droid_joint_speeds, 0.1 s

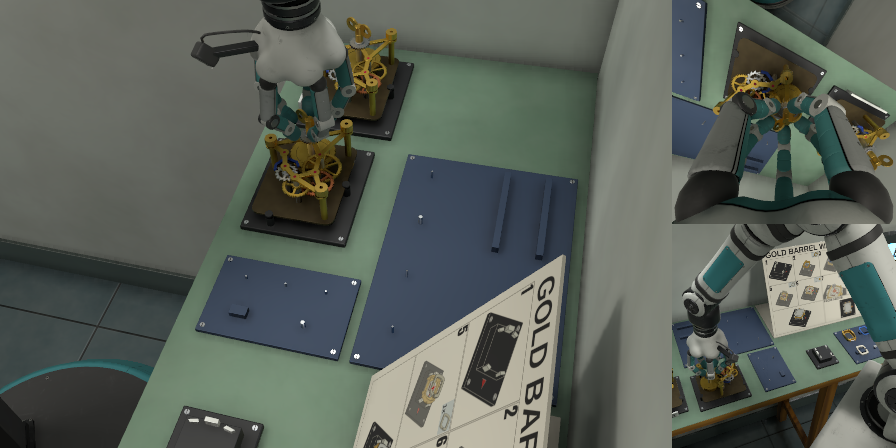R joints -4 32 113 0 35 -25, 543 35 96, 0 0 -100, 87 49 0, 26, tips 0 -21 147, 19 -6 147, 12 17 147, -12 17 147, -20 -6 146. Torso joints 768. Base. Camera 421 -609 711, 14 61 -78, 95 -30 -6

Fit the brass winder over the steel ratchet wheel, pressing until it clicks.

[0.00, -0.07, 0.01, 0.00, 0.06, 0.00, 0.79, 0.000, -0.051, -0.004, 0.033, -0.011, 0.000, 0.022, 0.032, 0.000, -0.022, 0.032, 0.000, -0.031, -0.010, 0.000, 0.000, 0.000, 0.000, 0.00]
